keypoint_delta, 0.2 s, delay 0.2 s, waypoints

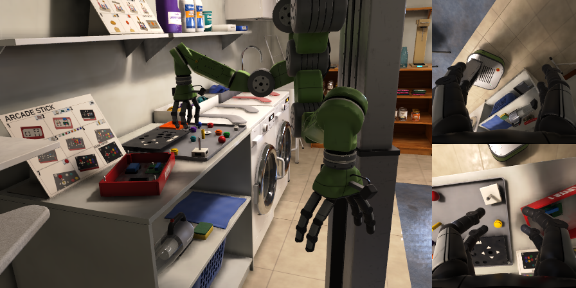R -127 322 1354, 1 100 0, -46 1 -89, 63, tips 18 -40 147, 18 39 147, -18 40 146, -18 -39 147. L 227 401 654, 0 100 0, -93 0 -36, 126, tips 18 74 147, 18 -74 147, -18 -74 147, -18 74 147. Base. Camera 477, -1 29 96, 100 5 0

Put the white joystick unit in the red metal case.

R532576538484500503509499493t500500500i500500500m500501500r500500500 L499500500501500500501500500 B499500500
